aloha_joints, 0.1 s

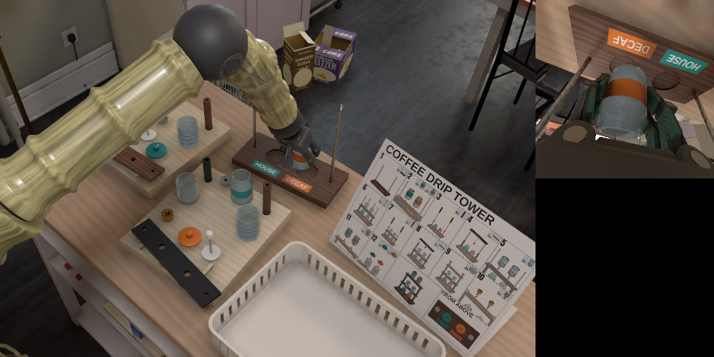R joints 122 32 -1 88 105 6 53, 857 -557 974, 48 -10 -87, 20 98 0, 57. Torso joints 815. Base. Camera -209 -840 2089, 63 22 -75, 35 -94 2
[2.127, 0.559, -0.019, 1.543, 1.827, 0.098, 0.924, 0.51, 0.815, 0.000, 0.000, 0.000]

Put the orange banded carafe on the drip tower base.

[2.078, 0.570, 0.005, 1.485, 1.858, 0.100, 0.885, 0.42, 0.815, 0.000, 0.000, 0.000]
